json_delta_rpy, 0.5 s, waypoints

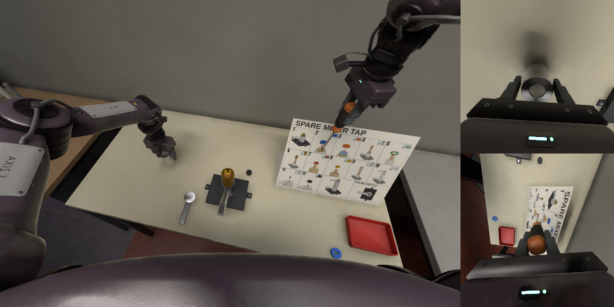R 501 -323 383, 0 0 -100, 100 2 0, 29. L 586 286 57, 0 0 -100, -22 -98 0, 66. Base. Head 0 55. Camera 130 -1 735, 57 0 -82, 0 -100 0

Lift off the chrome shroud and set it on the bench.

{"right": {"position": {"x": -0.2, "y": 0.0, "z": 0.5}, "rotation": {"roll": 0.1, "pitch": 0.0, "yaw": 0.0}, "grip": 0.00}, "left": {"position": {"x": 0.1, "y": -0.3, "z": 22.5}}, "base": {"forward": 0.1, "left": 0.0, "turn_left": 0.0}}
